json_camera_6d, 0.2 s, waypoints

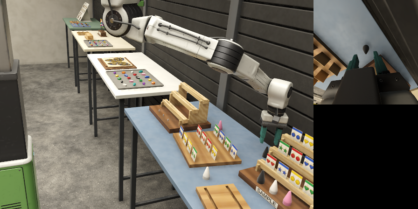R 466 149 1251, -6 92 38, 99 12 -12, 46. Base. Camera 671, 5 -92 -38
{"arm": {"position": [0.466, 0.149, 1.251], "rotation": [0.155, -0.371, 0.916, 0.986, 0.117, -0.119], "gripper": 0.046}, "base": [0.000, 0.000, 0.000]}

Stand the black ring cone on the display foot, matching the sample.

{"arm": {"position": [0.466, 0.153, 1.252], "rotation": [0.164, -0.373, 0.913, 0.985, 0.114, -0.131], "gripper": 0.046}, "base": [0.000, 0.000, 0.000]}
